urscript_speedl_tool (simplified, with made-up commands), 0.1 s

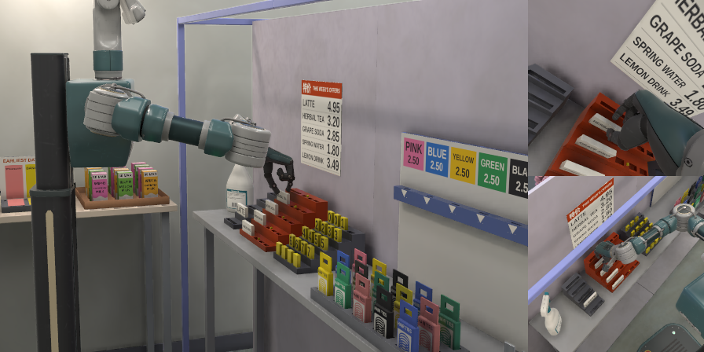R 54 382 2168, 17 99 5, 94 -17 29, 9, tips 15 30 124, 16 64 125, 6 43 71, -10 41 61, -21 39 56. Base. Camera 519, 0 16 99, 100 0 0

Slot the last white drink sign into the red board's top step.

speedl(in_tool([0.138, -0.075, -0.034, 0.00, 0.00, 0.00]), a=5)
rq_move(230)
set_thumb([0.000, 0.000, 0.000])
set_index([0.000, 0.000, 0.000])
set_middle([-0.005, -0.013, 0.002])
set_ring([0.000, 0.000, 0.000])
set_little([0.000, 0.000, 0.000])
set_base([0.000, 0.000, 0.00])
